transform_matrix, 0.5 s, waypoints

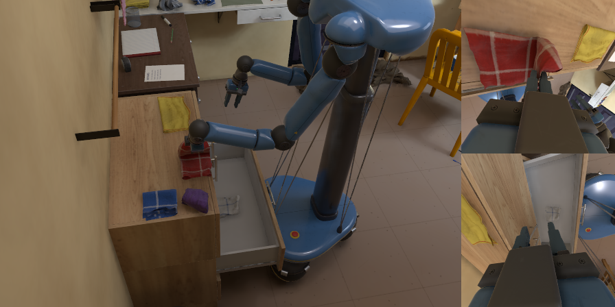R 353 -250 853, 27 0 -96, -96 -1 -27, 40. L 559 49 885, 6 -50 -86, -3 -87 50, 8. Base. Camera 643 1333 2124, -13 -70 -71, -98 17 1
right matrix: 0.007 -0.962 0.274 0.353 -1.000 -0.006 0.004 -0.250 -0.002 -0.274 -0.962 0.853; gripper: 0.040
left matrix: 0.998 -0.025 0.057 0.559 0.007 -0.866 -0.500 0.049 0.062 0.500 -0.864 0.885; gripper: 0.008
base: 0.000 0.000 0.000

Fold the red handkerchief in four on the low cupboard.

right matrix: 0.007 -0.961 0.276 0.353 -1.000 -0.006 0.002 -0.250 0.000 -0.276 -0.961 0.853
left matrix: 0.997 -0.042 0.070 0.560 0.006 -0.815 -0.580 0.087 0.081 0.578 -0.812 0.863; gripper: 0.004
base: 0.001 0.000 0.000
